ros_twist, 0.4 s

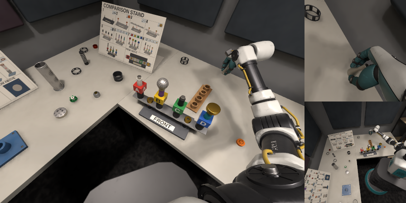R 525 -618 65, 1 -1 -100, 91 -41 1, 17, tips 15 30 124, 24 62 125, 6 62 125, -9 41 58, -21 40 52. Base. Head -18 48. Camera 120 -30 542, 55 -20 -81, -31 -95 3

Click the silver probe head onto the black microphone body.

twist: {linear: {x: -0.011, y: 0.233, z: 0.070}, angular: {x: 0.01, y: 0.01, z: 0.61}}
gripper: {position: 0.002}
thumb: {thumb_x: 0.002, thumb_y: -0.002, thumb_z: 0.002}
index: {index_x: 0.000, index_y: 0.000, index_z: 0.000}
middle: {middle_x: 0.000, middle_y: 0.000, middle_z: 0.000}
ring: {ring_x: -0.001, ring_y: 0.002, ring_z: -0.002}
little: {little_x: 0.000, little_y: 0.000, little_z: 0.000}
cmd_vel: {linear: {x: 0.000, y: 0.000}, angular: {z: 0.000}}
head: {pan: 0.00, tilt: 0.00}
